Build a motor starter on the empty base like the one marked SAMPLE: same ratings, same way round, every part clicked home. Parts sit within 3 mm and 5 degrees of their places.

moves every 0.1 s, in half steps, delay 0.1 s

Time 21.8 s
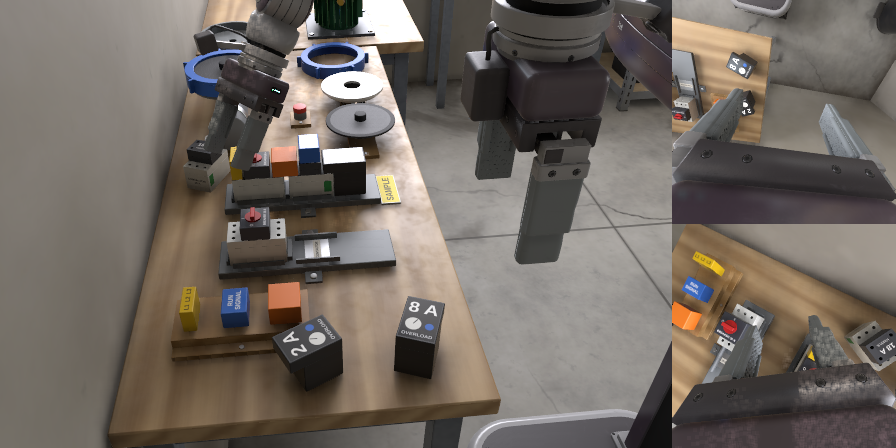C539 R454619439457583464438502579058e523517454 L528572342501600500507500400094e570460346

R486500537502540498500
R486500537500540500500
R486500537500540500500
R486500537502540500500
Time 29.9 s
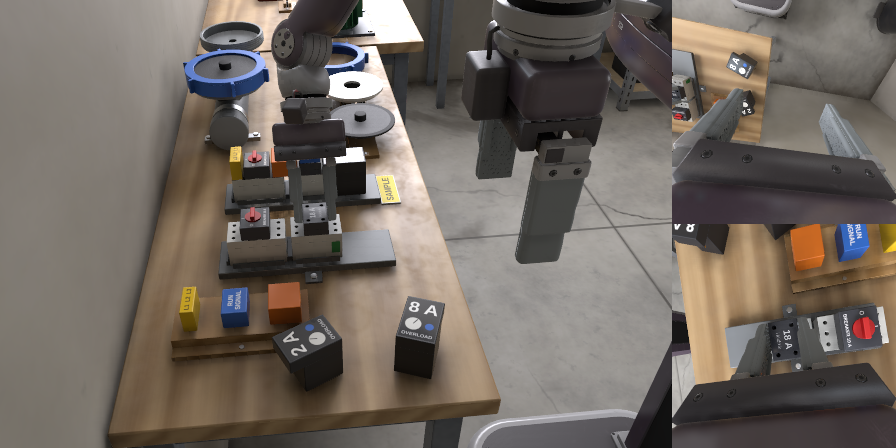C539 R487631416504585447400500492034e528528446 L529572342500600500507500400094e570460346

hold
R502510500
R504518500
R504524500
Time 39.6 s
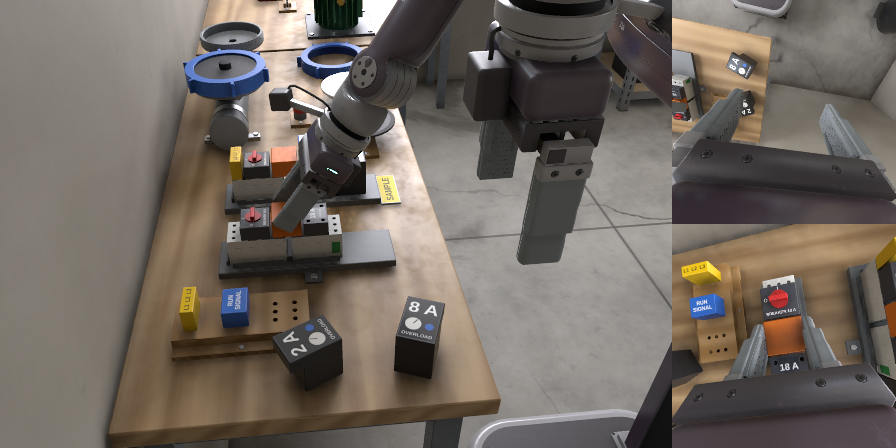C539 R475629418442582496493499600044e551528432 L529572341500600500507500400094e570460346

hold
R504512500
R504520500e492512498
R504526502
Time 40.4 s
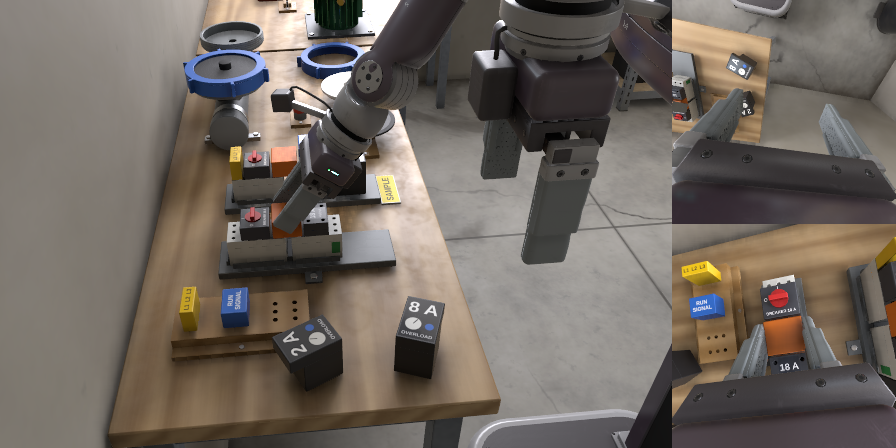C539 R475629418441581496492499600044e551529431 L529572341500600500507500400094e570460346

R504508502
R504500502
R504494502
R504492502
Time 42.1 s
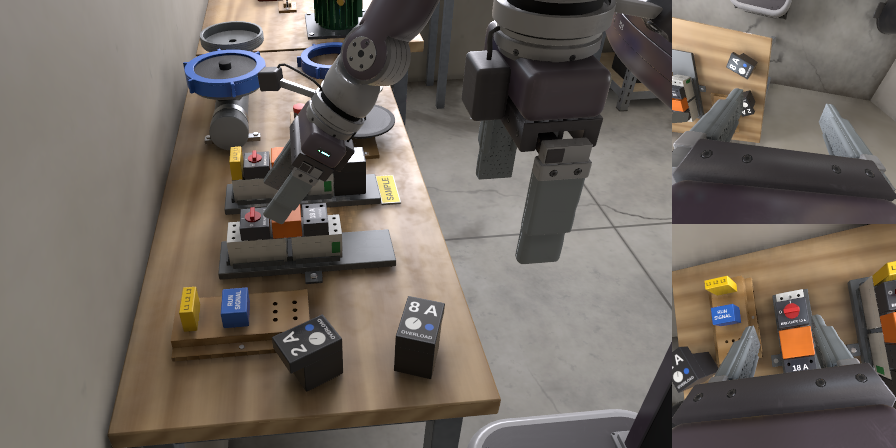C539 R471618411442581496493500600065e544516426 L529572342501600500507500400094e570460346

R443488416498500504500
R440498411500500504500
R443504416500500506500
R449510422
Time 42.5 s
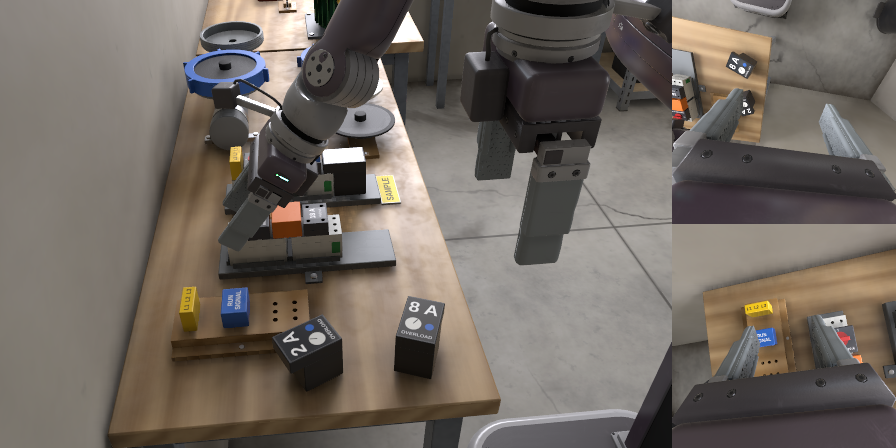C539 R459618394440580497494499600065e533518414 L528572341501600500507500400094e570460346

R460516440498500504500
R477522465
R489518486
R496508496
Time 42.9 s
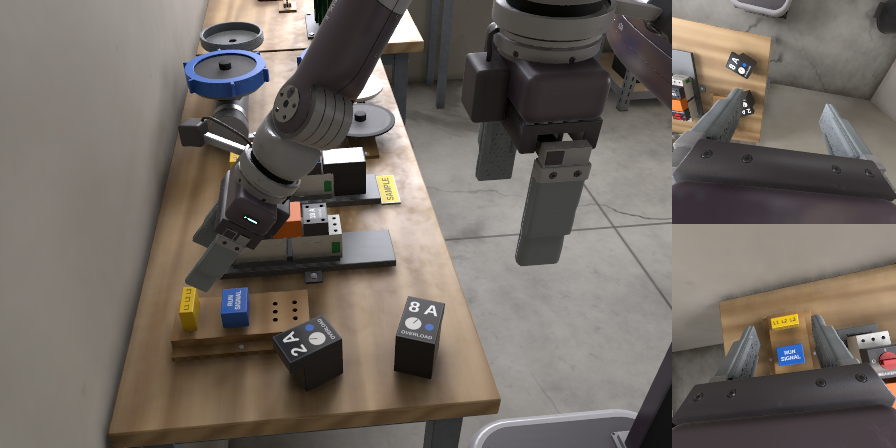C539 R453623385439579497494500600065e529524409 L528572341501600500507500400094e571460346

hold
hold
hold
R486510501500500502500
R472524501
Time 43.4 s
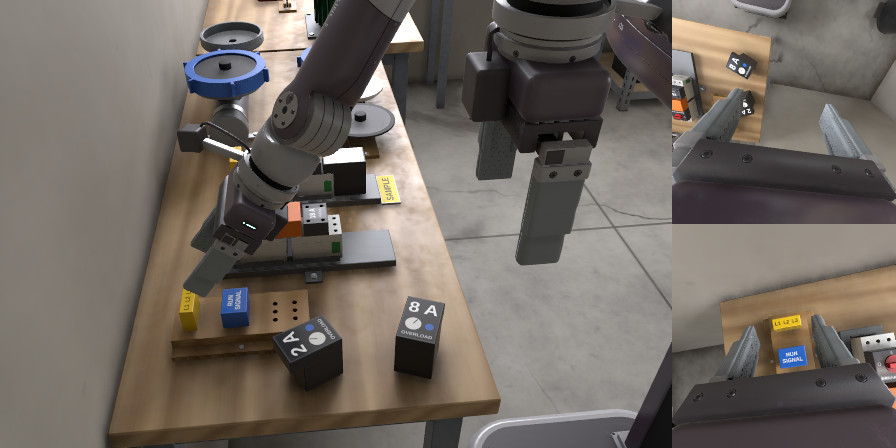C539 R452623385439579496494500600065e529526409 L528572341501600500507500400094e570460346

R468544501
R468554499
R480550499500498502500
R494536500
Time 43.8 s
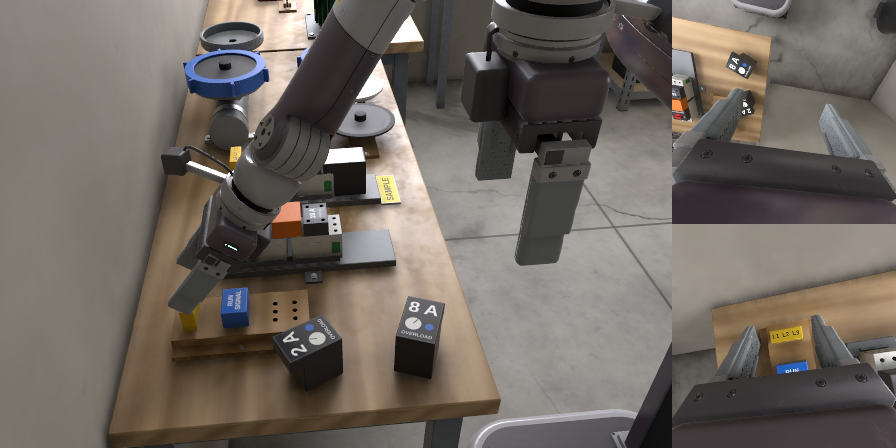C539 R446633385439579497494500600065e526539409 L528572341501600500507500400094e570460346

R500518502
hold
R502498502
hold
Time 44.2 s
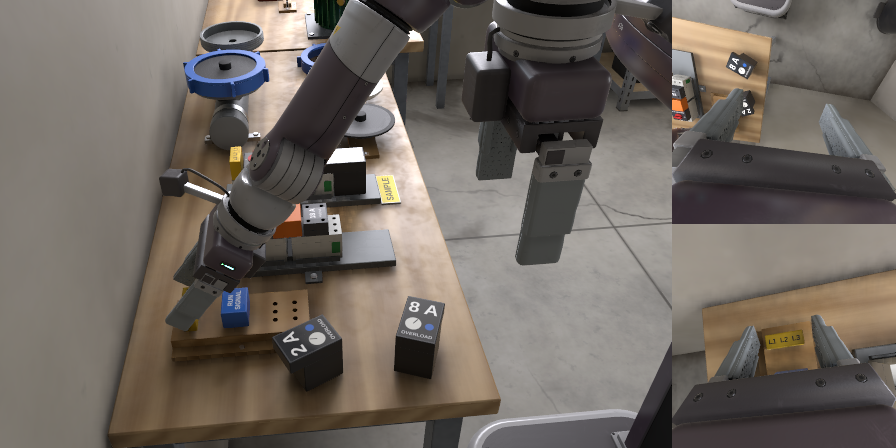C539 R445637385439579496493499600065e526542409 L528572341501600500507500400094e570460346

R502498500498500500460
R502498502498500500460
R504498502500500500460
R504498502500500500490
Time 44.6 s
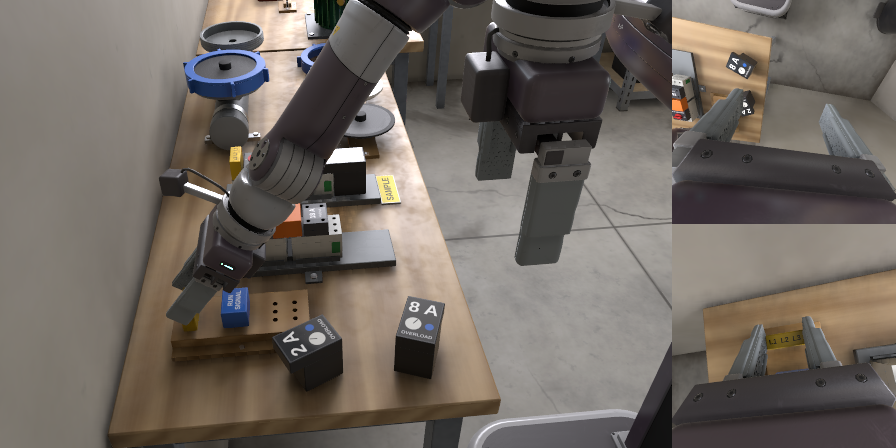C539 R445637385439579496493500600044e526542409 L528572341501600500507500400094e570460346

R504494502500500500490
R504484502500500500490
R504468504
R511454516
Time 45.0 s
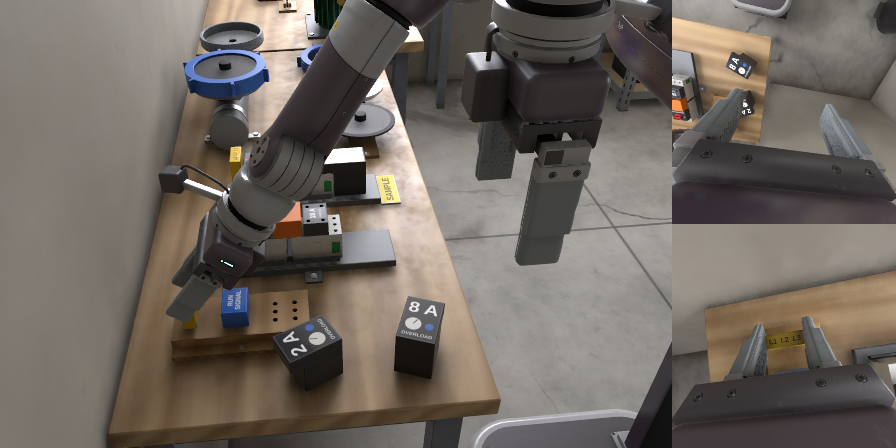C539 R445634385439579496493500600044e526539409 L528572341501600500507500400094e570460346

R519446535
R530444557
R539444572
R543448580502500498500
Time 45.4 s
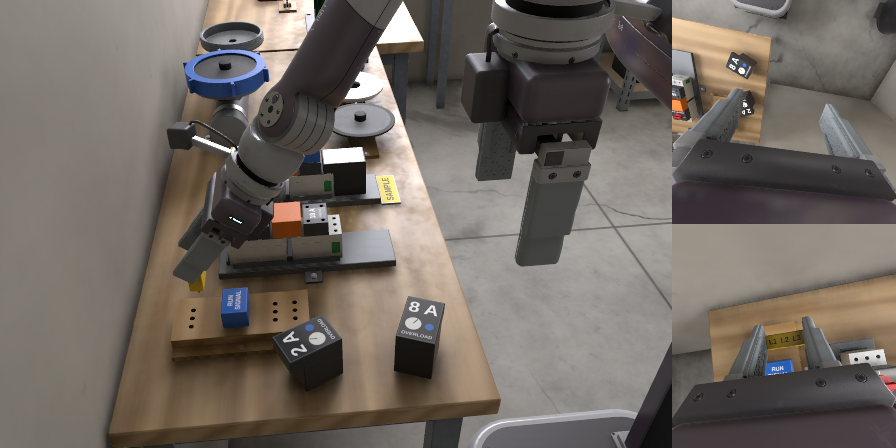C539 R450623395438578495493501600044e529525415 L528572341501600500507500400094e570460346

R543452584
R541458582
R539464576
R533480563
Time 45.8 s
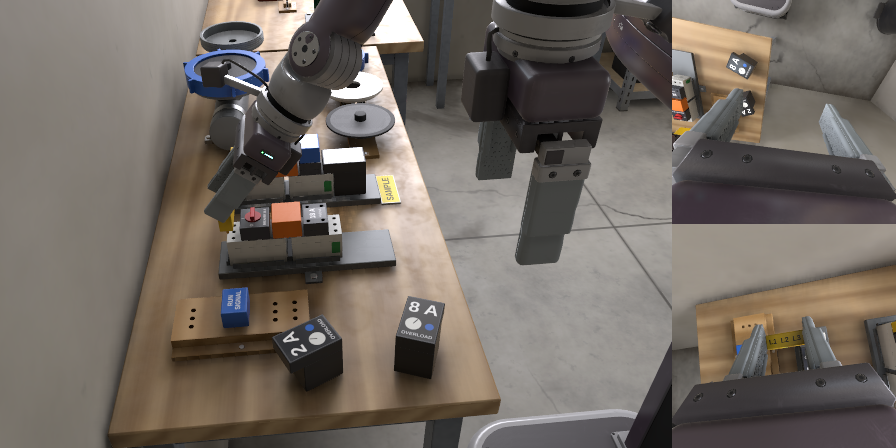C539 R458614411438578495492500600044e538516426 L528572341501600500507500400094e570460346

R526496547
R513510529
R506518510
R504516502
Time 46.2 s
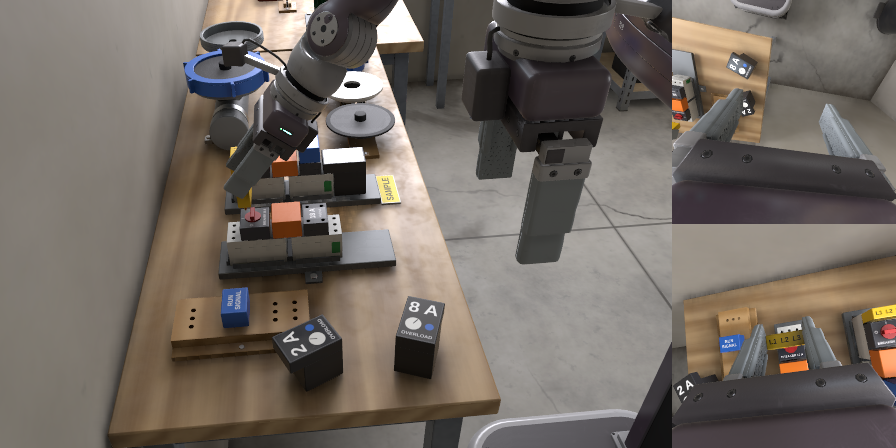C539 R461615417439579496493500600044e541517430 L528572341501600500507500400094e570460346

R502504500
hold
hold
hold
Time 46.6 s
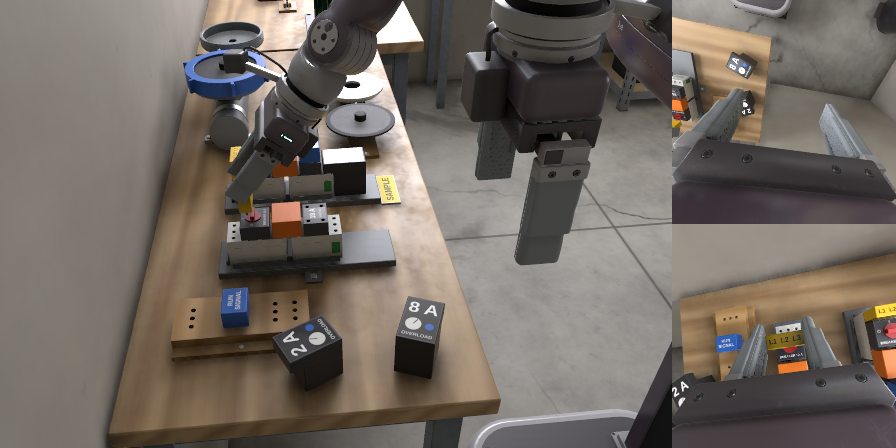C539 R461616417438579496493500600044e542518430 L528572341501600500507500400094e570460346

R486506499
R470514497
R470526497
R482534499
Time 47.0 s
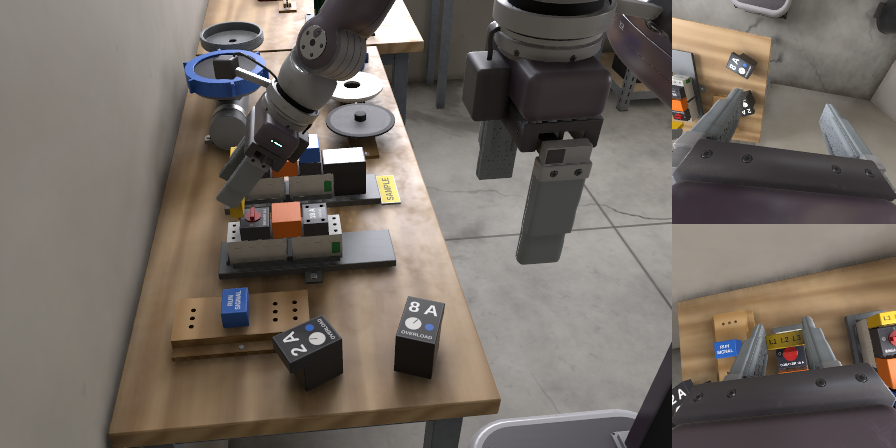C539 R457619416439579496493500600044e537521430 L528572341501600500507500400094e570460346

R492536500
R500530500
R502524500
R502520500
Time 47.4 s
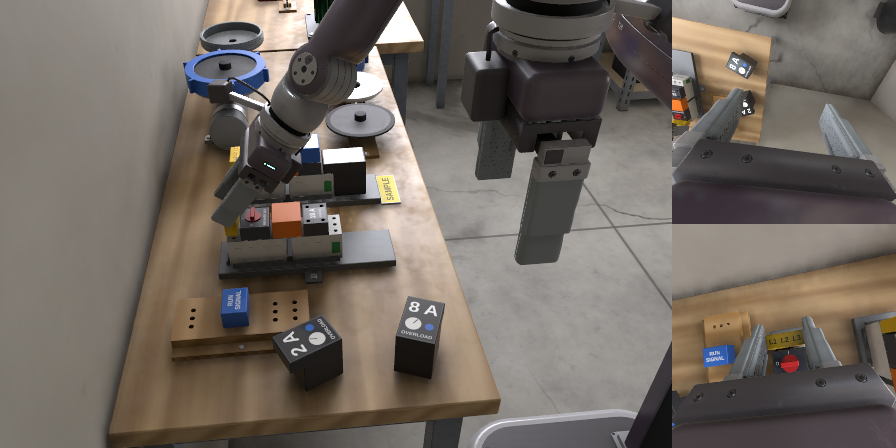C539 R455626416439579496493500600044e536529429 L528572341501600500507500400094e570460346

R502512500
hold
hold
R502512502
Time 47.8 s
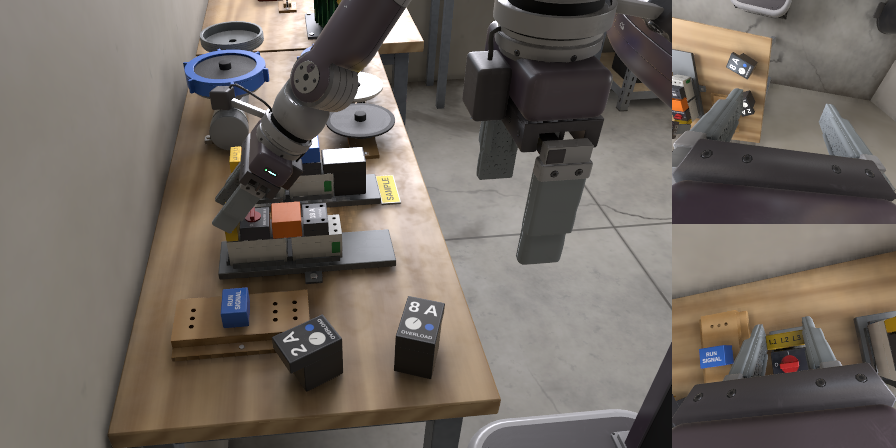C539 R455627416438578496493500600044e536530429 L529572341501600500507500400094e570460346

R502520502
R502526502
R502530502
R502532502
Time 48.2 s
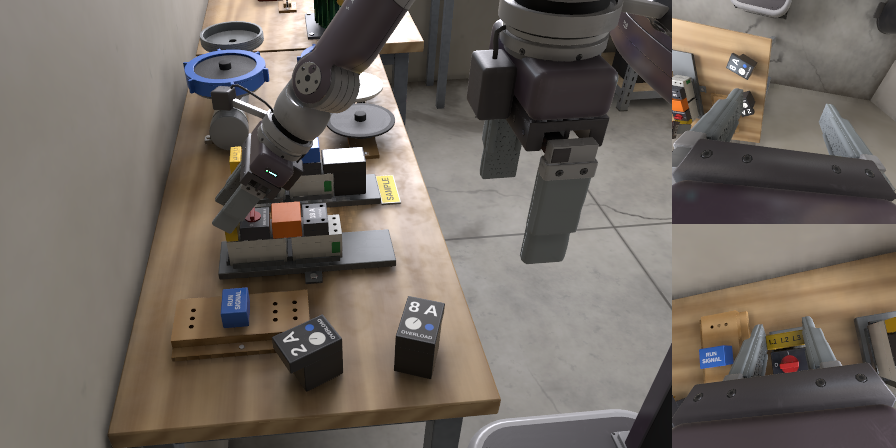C539 R455628416437578496493500600044e536532430 L529572341500600500507500400094e570461346

R502528500
R502520500
R502510500
R502500500
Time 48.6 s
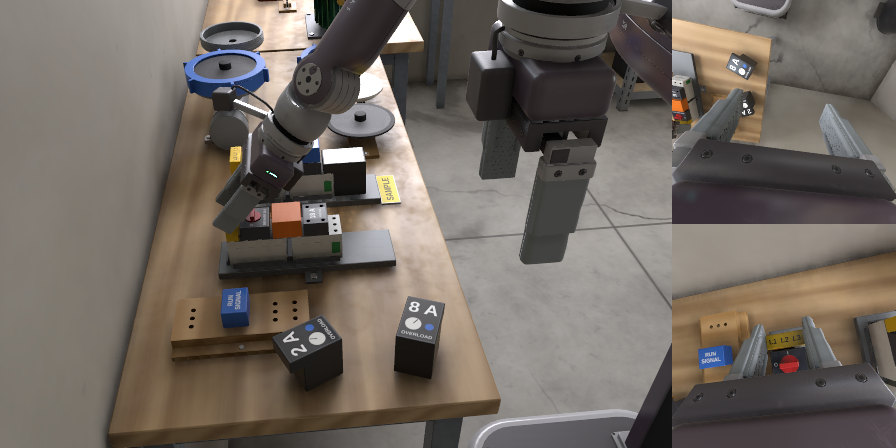C539 R455628416437578496493500600044e537531430 L529572341501600500507500400094e570461346

R502494500
R502492500
hold
hold
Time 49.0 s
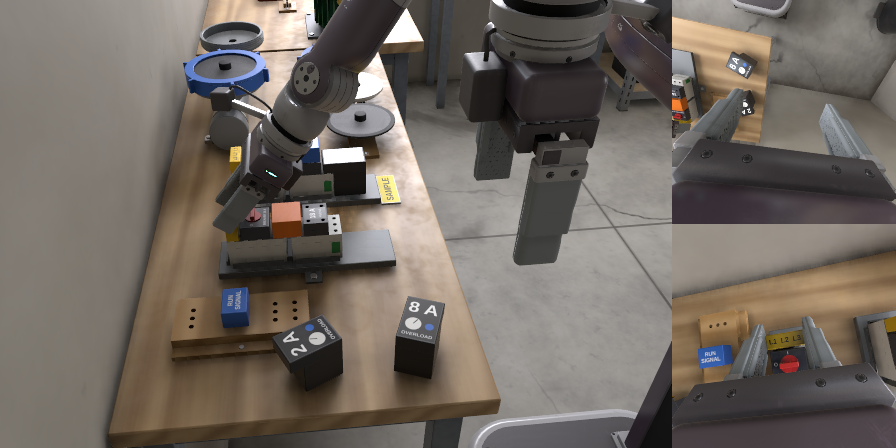C539 R455628416438579496493500600044e537530429 L528572341501600500507500400094e570461346

hold
R502492500500500498520
hold
hold
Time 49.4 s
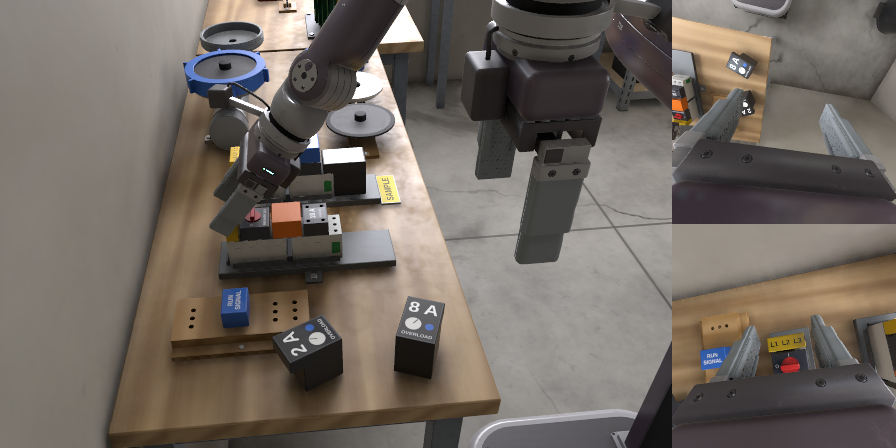C539 R455627416439579496493499600064e536529429 L528572341501600500507500400094e570460346

hold
R502498502
R502486500
R504470498
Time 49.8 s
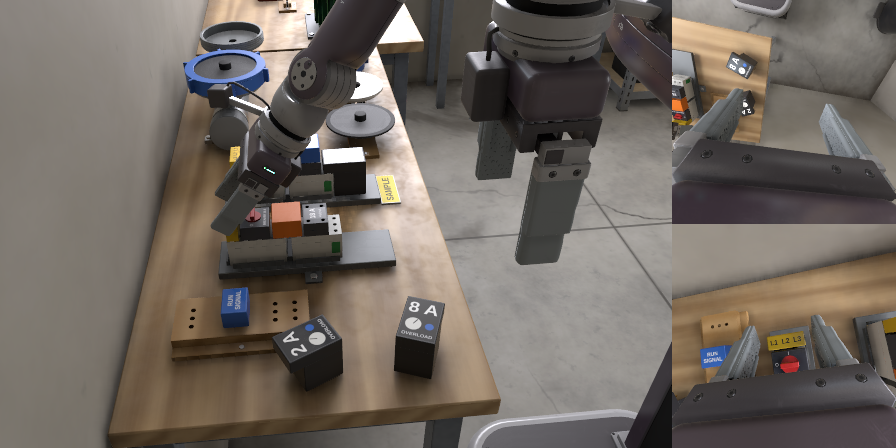C539 R455626416439579496493500600064e535528429 L528572341501600500507500400094e570460346

R508450488
R513444475
R520458453500500498500
R527484433500500496500
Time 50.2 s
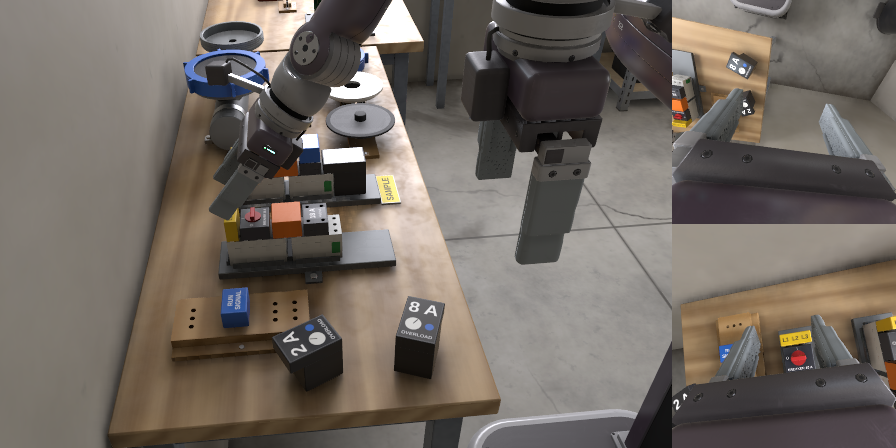C539 R457616411439579496493500600064e536518426 L528572342501600500507500400094e570460346

R529512419500500496500
R531530415500500496500
R531536421498500496500
R527532431498500496500
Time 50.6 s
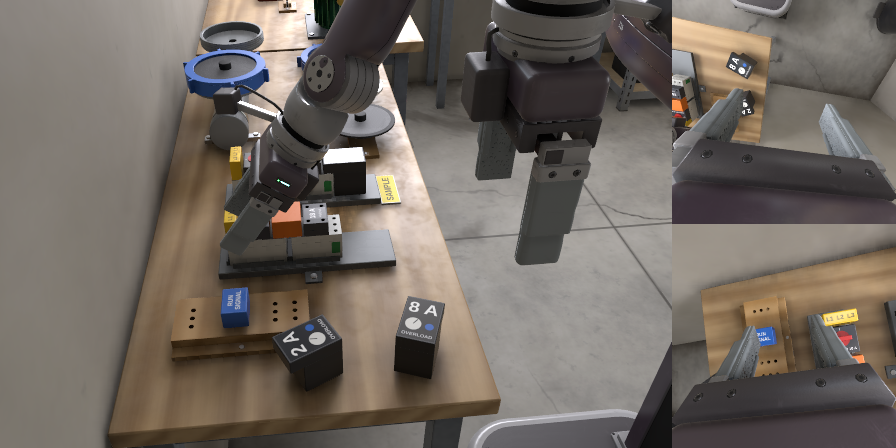C539 R463621394442581496493500600064e536519415 L528572341501600500507500400094e570460346

R520524449
R515516467500500498500
R507506484
hold
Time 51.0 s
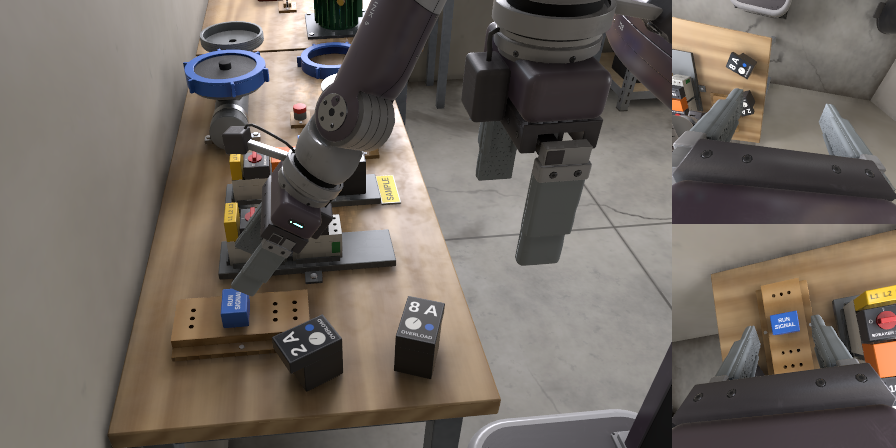C539 R466625386443582497494500600064e535522409 L528572341501600500507500400094e570460346

hold
hold
R490512504
R476526501500498500500
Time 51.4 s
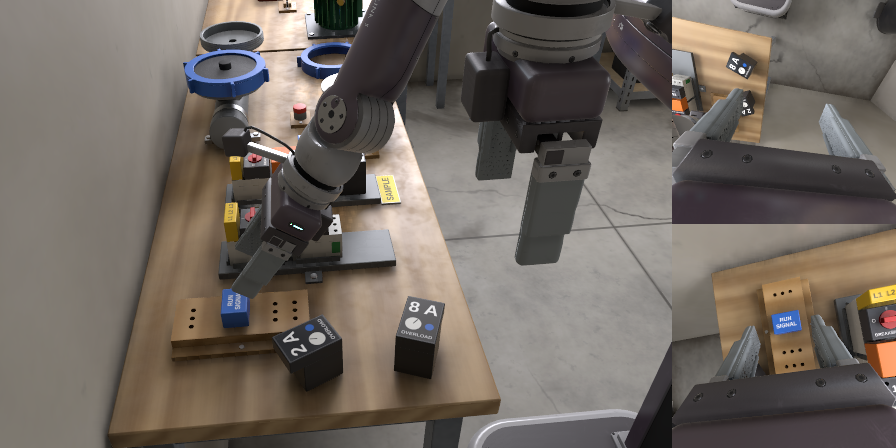C539 R465626386443582497494500600064e535523409 L528572341501600500507500400094e570460346

R472544501
R474552501
R486548501498498502500
R496534500
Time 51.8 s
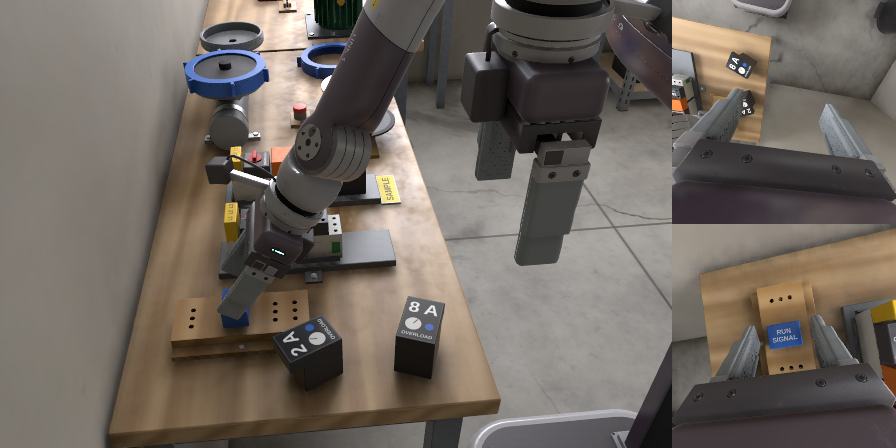C539 R460636386443582496493500600064e531534409 L528572341501600500507500400094e570460346

R502516500
hold
hold
hold
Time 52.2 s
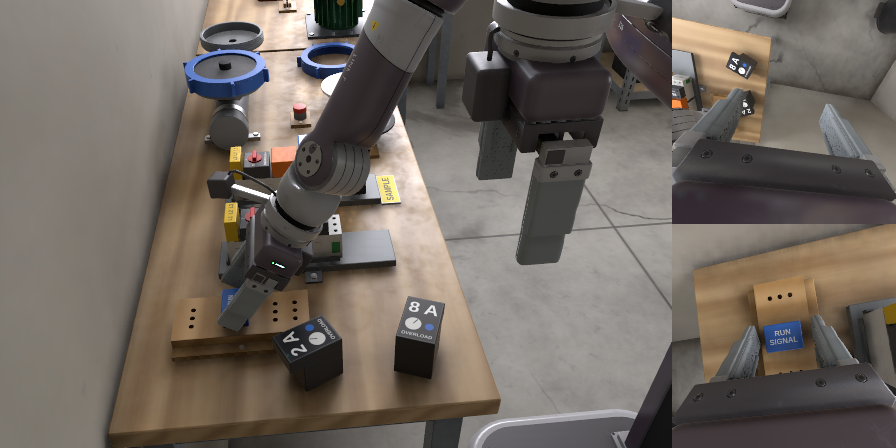C539 R460639386443582495492500600064e531537409 L528572341501600500507500400094e570460346

R502498502500500500460
R502498502500500500460
R502498502500500500460
R502498502500500500490
R502496502500500500490
R502482502500500500490
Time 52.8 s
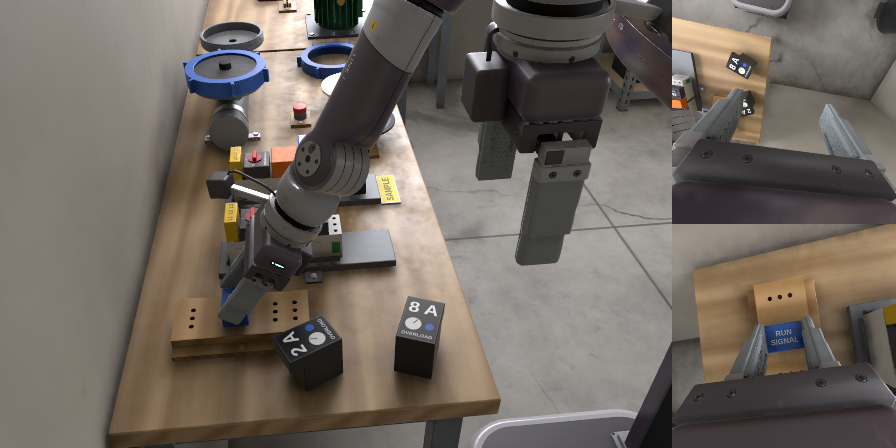C539 R460639386443582495492500600043e531536409 L528572341501600500507500400094e570460346

R504464506
R517448521
R534440539
R550438560
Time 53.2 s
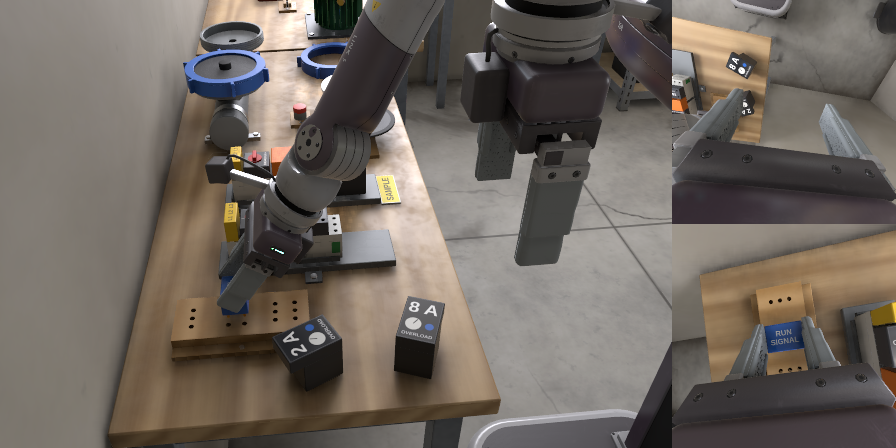C539 R462631389443582495492500600043e534527412 L528572341501600500507500400094e570460346

R559440572
R563444579502502498500
R563448579
R563454579
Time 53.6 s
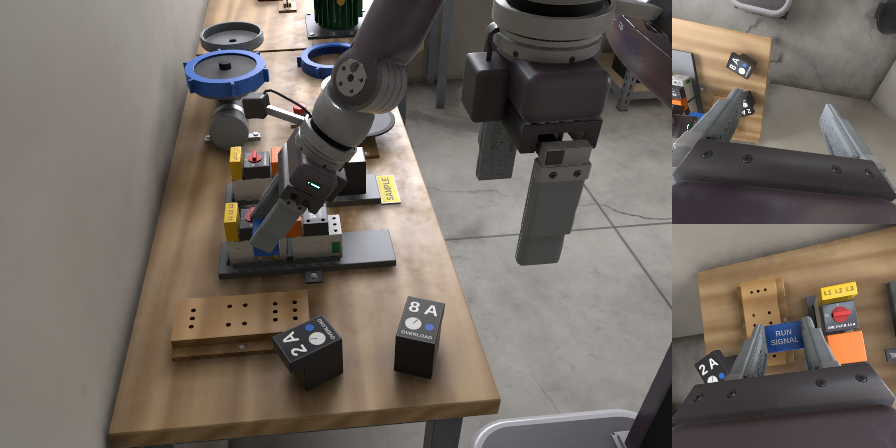C539 R473619403443582495492500600043e546514423 L528572341501600500507500400094e570460346

R561464577e558462550
R551488564e542480538
R538510548e521498523
R523526527e500512510
